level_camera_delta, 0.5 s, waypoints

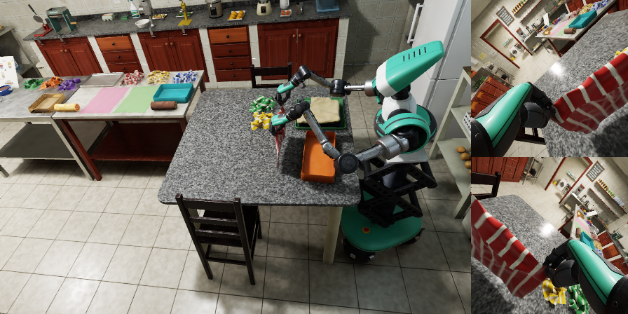R 146 1028 1540, -13 99 0, -99 -13 5, 0, tips 14 46 121, 22 56 125, 3 55 125, -13 49 121, -27 52 109. L 90 1022 1271, -13 99 5, 93 14 -33, 0, tips 19 -49 121, 19 -60 126, 4 -52 123, -13 -51 122, -27 -53 109. Base. Camera 2109, -9 68 73, 99 13 0

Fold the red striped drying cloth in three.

R532508495t505528484i497479490m501490495r500501500l500500500 L533497493500500500501t501473484i501525489m500505498r500498500l500499500 B500500500
